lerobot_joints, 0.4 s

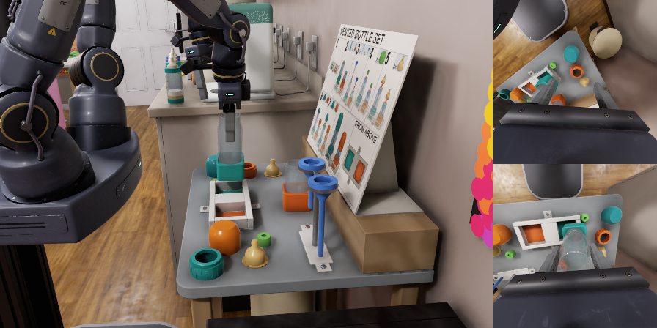R joints -35 37 -5 102 -6 48 33, 401 25 171, -4 17 -98, -5 98 18, 57. L joints 39 3 48 124 -23 50 -15, 359 202 225, 15 -11 -98, 58 82 0, 75. Torso joints 537. Base. Camera 440 -873 432, 0 93 -36, 100 -1 -3
{"right_j1.pos": -34.6, "right_j2.pos": 37.2, "right_j3.pos": -4.6, "right_j4.pos": 102.2, "right_j5.pos": -6.1, "right_j6.pos": 47.9, "right_j7.pos": 32.6, "right_grip.pos": 52, "left_j1.pos": 39.5, "left_j2.pos": 3.2, "left_j3.pos": 47.7, "left_j4.pos": 123.5, "left_j5.pos": -22.8, "left_j6.pos": 49.9, "left_j7.pos": -14.5, "left_grip.pos": 68, "t1.pos": 537.4, "forward.pos": 0.0, "left.pos": 0.0, "turn_left.pos": 0.0}

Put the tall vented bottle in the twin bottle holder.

{"right_j1.pos": -44.1, "right_j2.pos": 44.2, "right_j3.pos": -9.5, "right_j4.pos": 95.8, "right_j5.pos": -12.6, "right_j6.pos": 57.9, "right_j7.pos": 42.5, "right_grip.pos": 43, "left_j1.pos": 40.5, "left_j2.pos": 0.2, "left_j3.pos": 44.5, "left_j4.pos": 122.0, "left_j5.pos": -22.7, "left_j6.pos": 61.1, "left_j7.pos": -4.6, "left_grip.pos": 68, "t1.pos": 537.5, "forward.pos": 0.0, "left.pos": 0.0, "turn_left.pos": 0.0}
